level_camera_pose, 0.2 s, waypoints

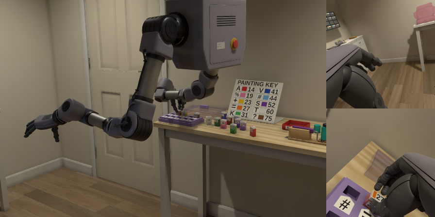R 75 510 2214, 14 98 17, 59 -22 77, 20, tips 15 29 124, 22 64 125, 5 64 125, -12 43 56, -28 40 51. L -517 450 1544, -30 87 39, 94 34 -5, 96, tips 15 12 123, 26 -105 124, 5 -106 125, -16 -106 122, -40 -102 103. Base. Camera 572, -1 22 98, 100 3 0
R519627803514598517559478577020t500500500i500500500m500500500r500500500l500500500 L371612636470587539594534495096t500500500i500500500m500500500r500500500l500500500 B500500500

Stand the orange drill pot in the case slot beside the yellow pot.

R522622802514598517559478578030t500495500i501505500m500505500r500499505l501498506
